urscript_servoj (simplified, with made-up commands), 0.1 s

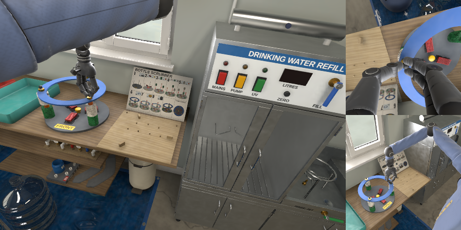R joints 103 38 -115 104 -72 6 93, 751 -213 232, -1 0 -100, 47 88 -1, 0, tips 0 -12 176, 15 8 177, -15 13 178. Torso joints 827. Base. Camera -155 -596 760, 82 -8 -57, -1 -99 11
servoj([1.7950, 0.6581, -1.9993, 1.8214, -1.2547, 0.1010, 1.6258])
rq_move(255)
set_thumb([0.000, -0.012, 0.176])
set_index([0.015, 0.008, 0.177])
set_middle([-0.015, 0.013, 0.178])
set_torso([0.827])
set_base([0.000, 0.000, 0.0000])

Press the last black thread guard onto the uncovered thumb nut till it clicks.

servoj([1.7886, 0.6561, -2.0012, 1.8160, -1.2516, 0.0980, 1.6225])
set_thumb([0.000, -0.005, 0.173])
set_index([0.015, 0.005, 0.175])
set_middle([-0.015, 0.006, 0.175])
set_base([0.000, 0.000, -0.0003])
